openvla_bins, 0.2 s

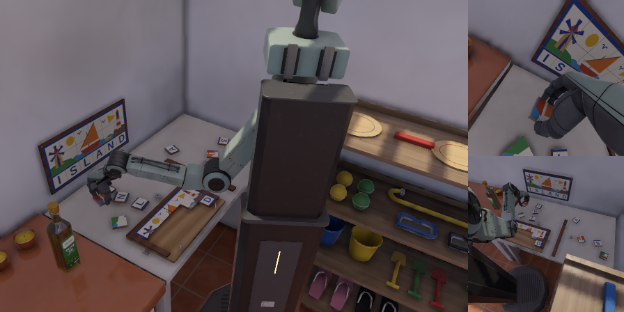R -520 159 1492, -8 80 59, -74 -45 50, 51, tips 20 20 148, 31 90 150, 8 90 150, -14 52 67. Base. Camera 1145, 8 -80 -59

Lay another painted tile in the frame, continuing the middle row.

152 131 130 130 98 105 81 128 128 128 128 128 128 128 128 128 128 128 128 128 128 128
